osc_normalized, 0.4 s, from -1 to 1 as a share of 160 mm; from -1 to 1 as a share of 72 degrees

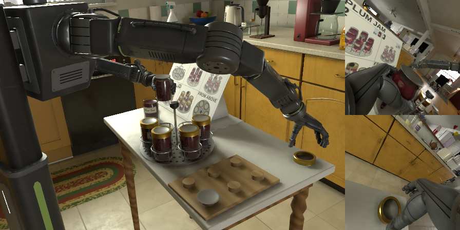R 524 -600 61, 0 1 -100, 70 -71 -1, 81, tips 13 -7 104, 18 86 105, 4 86 105, -11 86 103, -23 85 87. L 461 -66 177, -64 -75 -17, -76 64 0, 56, tips 12 -4 105, 17 -72 105, 3 -73 106, -11 -74 102, -24 -76 91. Base. Camera -354 -848 532, 68 62 -39, 65 -75 -7

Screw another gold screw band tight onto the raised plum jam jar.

[0.008, 0.011, -0.183, 0.000, 0.000, 0.000, -1.00, 0.000, 0.000, 0.000, 0.000, 0.000, 0.000, 0.000, 0.000, 0.000, 0.000, 0.000, 0.000, 0.000, 0.000, 0.000, 0.000, 0.000, 0.000, 0.000, 0.000, 0.000, -0.01, 0.000, 0.000, 0.000, 0.000, 0.000, 0.000, 0.000, 0.000, 0.000, 0.000, 0.000, 0.000, 0.000, 0.000, 0.000, 0.000, 0.000, 0.000]
